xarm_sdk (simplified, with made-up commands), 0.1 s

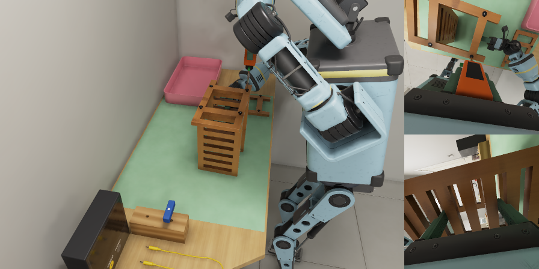R 397 -55 170, -4 100 -1, 1 -1 -100, 102. L 324 -54 475, -1 2 -100, 11 -99 -2, 42. Base. Camera 163 1034 992, 23 -73 -64, -95 -30 0
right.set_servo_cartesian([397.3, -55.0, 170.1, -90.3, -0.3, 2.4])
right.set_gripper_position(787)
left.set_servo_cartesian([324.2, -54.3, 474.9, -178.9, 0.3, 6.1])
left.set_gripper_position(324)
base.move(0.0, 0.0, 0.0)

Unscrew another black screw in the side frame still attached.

right.set_servo_cartesian([397.3, -54.9, 170.0, -90.0, -0.4, 2.4])
right.set_gripper_position(510)
left.set_servo_cartesian([327.2, -54.4, 480.4, -178.9, 0.2, 6.1])
left.set_gripper_position(248)
base.move(0.0, -0.1, 0.0)
